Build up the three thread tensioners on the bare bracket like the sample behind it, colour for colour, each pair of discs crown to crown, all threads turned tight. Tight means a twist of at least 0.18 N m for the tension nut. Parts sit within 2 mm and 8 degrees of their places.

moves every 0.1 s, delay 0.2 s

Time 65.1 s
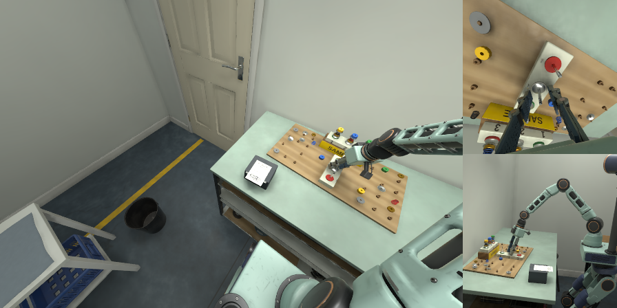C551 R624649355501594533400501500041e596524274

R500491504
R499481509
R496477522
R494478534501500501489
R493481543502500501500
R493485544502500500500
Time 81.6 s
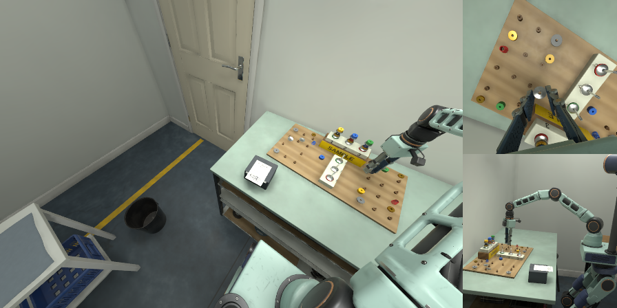C551 R655641348500600500400500492031e607542281

R465489535501493501500
R473495527501494501500
R480500520500495500500
R489502510
R497502503
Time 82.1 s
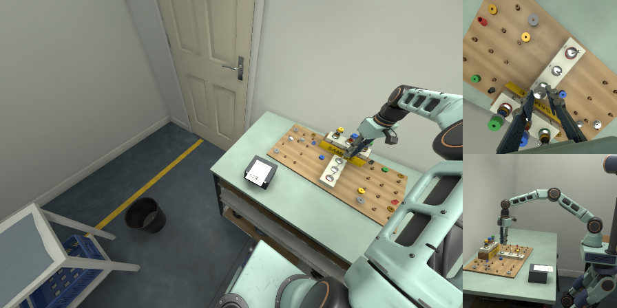C551 R637635365500600500402500479031e600542290

R501502500501500501500
R501501500
hold
hold
hold
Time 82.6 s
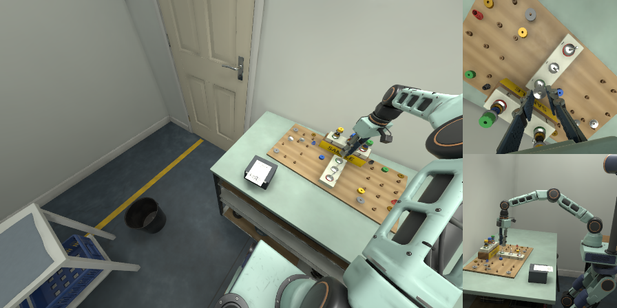C551 R636636367500600500403500478031e599543291

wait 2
R500501500
R500503499500500499500
R500504499
R500505499
R500506500
R500506500
R500505500
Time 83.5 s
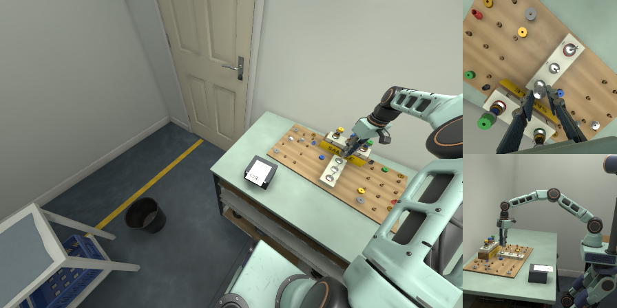C551 R636638367500600501403501478031e599543291

R500506500
R500506500
R500506500
R500506500
R500506500
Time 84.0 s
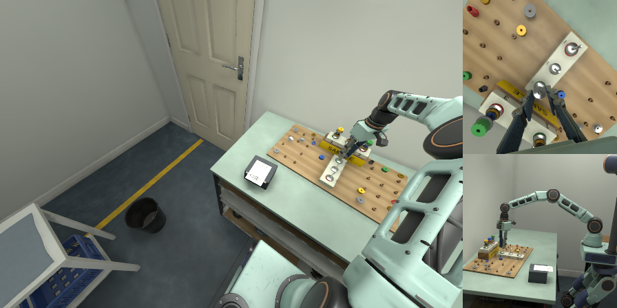C551 R636641367500600500403500478031e599544292

R500505500
R500505500
R500505500
R500506500
R500506500
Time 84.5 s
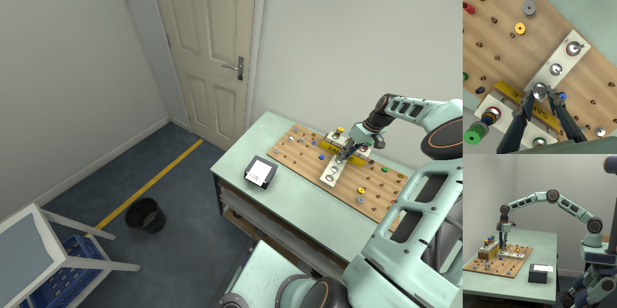C551 R636644367500600500403501478031e599546292

R500506500
R500505500
R500505500
R500503500
hold
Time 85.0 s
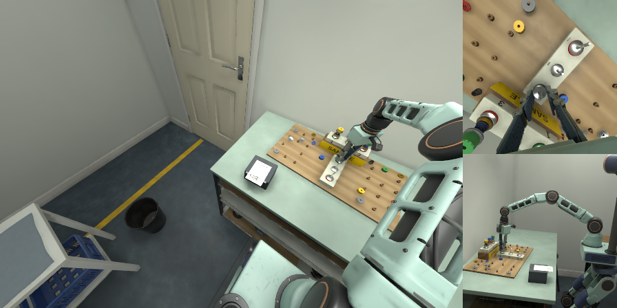C551 R636647367500600500403500478031e600547293

hold
R500500500499500500510
hold
hold
hold
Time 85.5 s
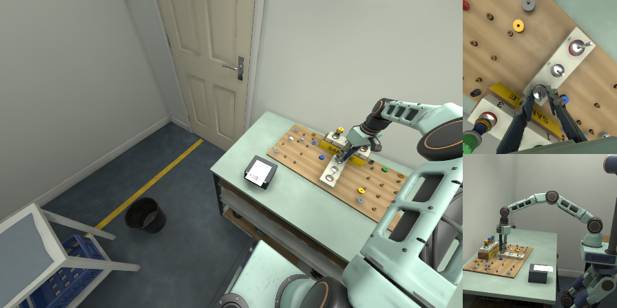C551 R636648367500600500403500478033e600547293

hold
hold
R497491504501501500500
R493482509502502500500
R484477521502504500500
R476479532503506500500
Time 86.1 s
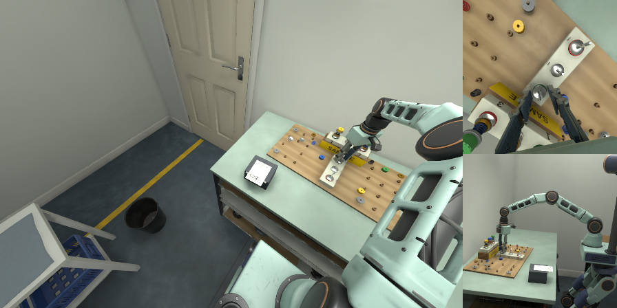C551 R635647367500600500402500478041e599547293

R471483538504507500500
R471486538504508501500
R470491540505508501500
R469496540505508501500
R470500540505508500500
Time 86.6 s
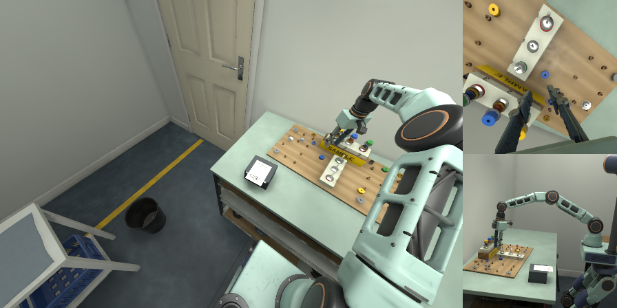C551 R623636384500600506401501490041e591547300

R472507539505508500500
R474519535505507500500
R478528529504505500500
R487530518502503500500
R495526508502502500500
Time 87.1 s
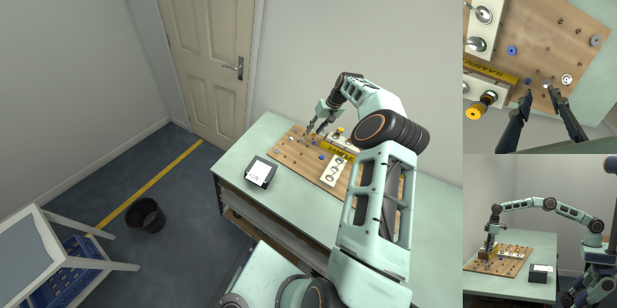C551 R606639405501599515400501505041e581558311

R499516502
R500507500
hold
hold
hold
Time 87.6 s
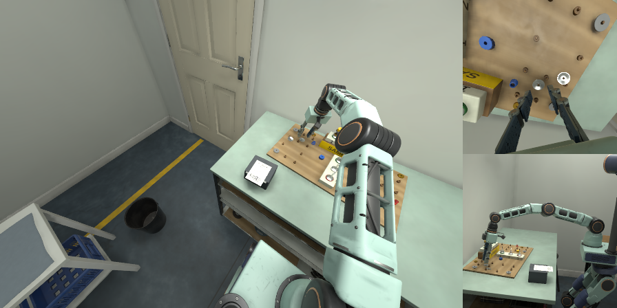C551 R602650410502598517400500508041e579565315

R500500500
hold
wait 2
R500507501
R500513501
R500514500499500499500
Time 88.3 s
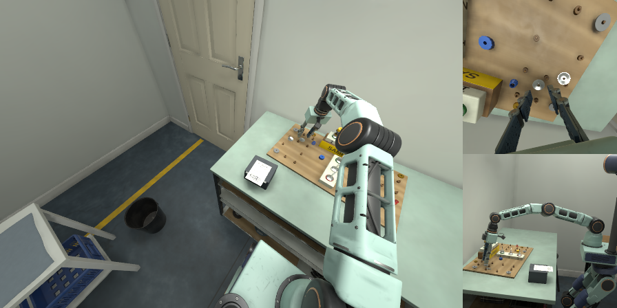C551 R602650410502598518400500508041e579565315

R500510500
R499507500500500500500
hold
R500500500
hold
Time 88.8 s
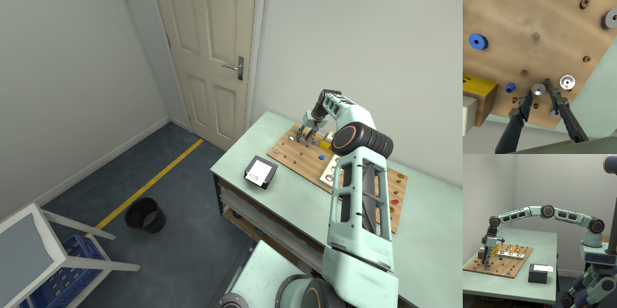C551 R602656410502599517400501508041e579569316

R500500500500500500486
hold
hold
hold
hold
hold
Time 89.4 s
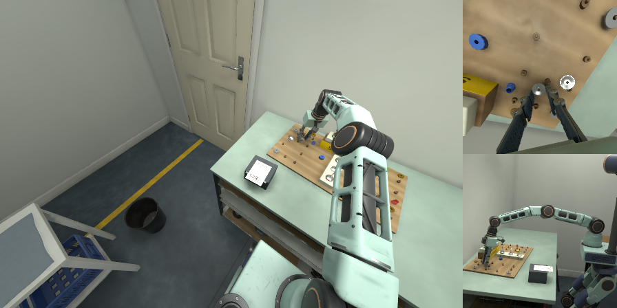C551 R602656410502598517400501508031e579569316

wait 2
R501491497
R503481493
R509475479
R514476465
R517479458e519452467
R517482456
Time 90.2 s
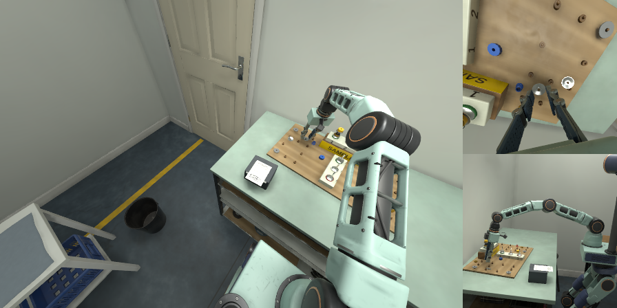C551 R605648404503598518400501508031e581559311

R517485456499500501500
R518486455
R519487454
R518488455
R518490455
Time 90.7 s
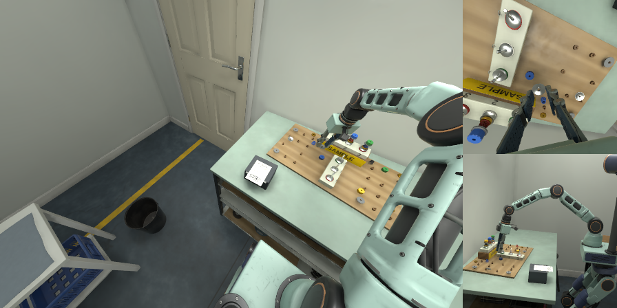C551 R615639379502598518400501508031e589535293

R517492457
R514496465
R510500476
R505503488
R502503496
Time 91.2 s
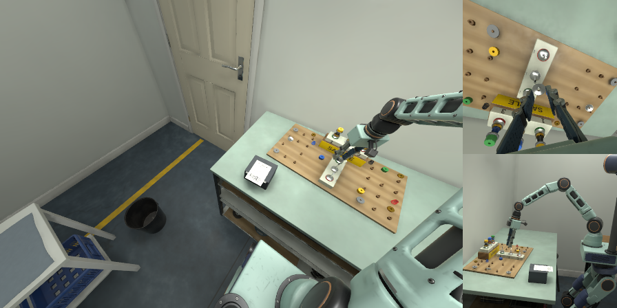C551 R624635358502598518400501508031e592523277

hold
hold
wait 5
R500501500
R500503500
R500505500
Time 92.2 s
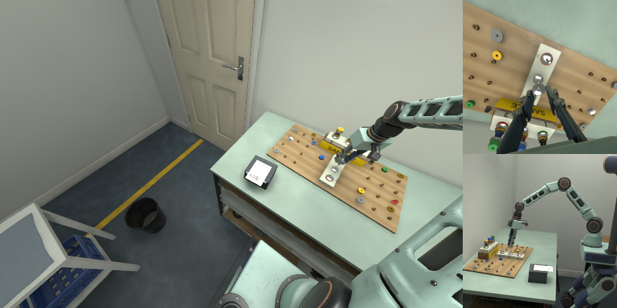C551 R625636356502599517400501508031e593523275

R500505500
R500506500
R500506500
R500506499
R500505499
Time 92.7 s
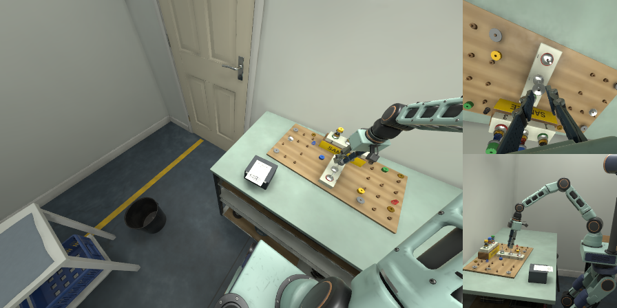C551 R625638356502599517400500508031e593524276

R500505500
R500506500
R500506500
R501506500
R501506500
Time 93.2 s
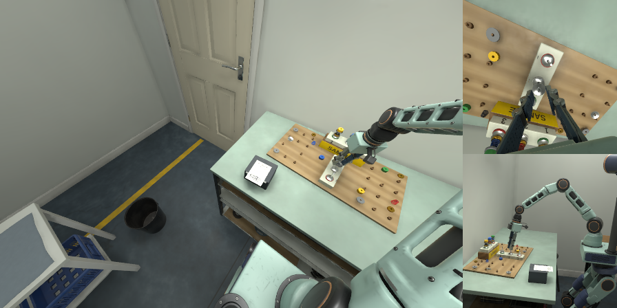C551 R625641356502599517400500508031e594525277

R500506500
R500505500
R500505500
R500505500
R500506500
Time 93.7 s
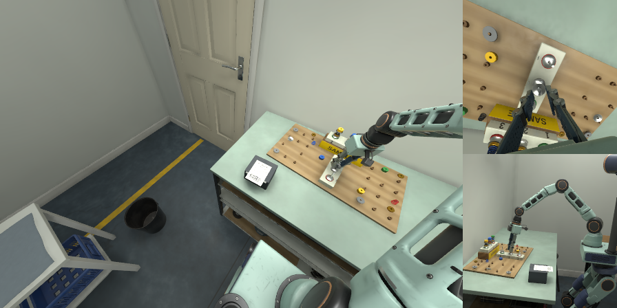C551 R625645355502599517400500508031e595526278

R500506500
R500505500
hold
R500501500
hold
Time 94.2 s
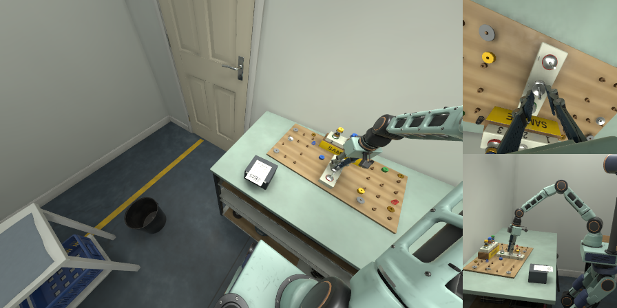C551 R625648356502599517400501508031e595527279

hold
R500500500500500500510
hold
hold
hold
hold
